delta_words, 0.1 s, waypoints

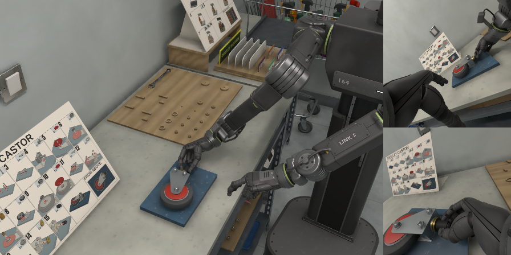R -16 899 955, -29 55 -78, -88 17 44, 13, tips 13 27 104, 20 53 105, 5 52 106, -8 35 49, -18 34 44. L 153 822 764, -29 96 3, 95 29 -11, 81, tips 13 10 103, 20 -86 105, 5 -90 106, -8 -34 55, -18 -33 50. Base. Camera 938, 0 61 79, 100 0 0

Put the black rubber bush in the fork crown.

R left 1 down 1 near 1 tipaway 0 close 12t500508498i500495499m500495498r500501498l500501499 L right 0 close 1t500500500i500497499m500500500r500500500l500500499 B500500500
